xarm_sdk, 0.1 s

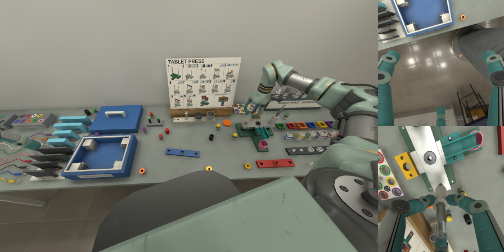R 463 -517 175, -1 -1 -100, -42 91 0, 22, tips 0 -19 146, 16 9 147, -16 9 146. L 329 329 451, 0 0 -100, 0 -100 0, 142, tips 0 82 147, 71 -41 147, -71 -41 147. Base. Camera 97 -24 681, 59 -20 -78, -31 -95 0
right.set_servo_cartesian([463.0, -517.0, 175.4, -179.9, -0.5, -155.4])
right.set_gripper_position(130)
right.move_thumb(0.0, -19.5, 146.3)
right.move_index(16.2, 8.9, 146.5)
right.move_middle(-16.1, 9.4, 146.4)
left.set_servo_cartesian([328.7, 328.8, 451.0, -180.0, 0.1, 0.1])
left.set_gripper_position(850)
left.move_thumb(0.0, 82.0, 146.6)
left.move_index(71.1, -41.1, 146.5)
left.move_middle(-71.1, -41.0, 146.5)
base.move(0.0, 0.0, 0.0)

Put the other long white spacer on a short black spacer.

right.set_servo_cartesian([462.3, -517.0, 147.8, -179.8, -0.3, -155.4])
right.set_gripper_position(42)
right.move_thumb(0.0, -11.0, 142.7)
right.move_index(5.9, 2.2, 141.4)
right.move_middle(-5.2, 2.9, 140.9)
left.set_servo_cartesian([328.7, 328.6, 451.1, -180.0, 0.1, 0.1])
base.move(0.1, 0.2, 0.0)
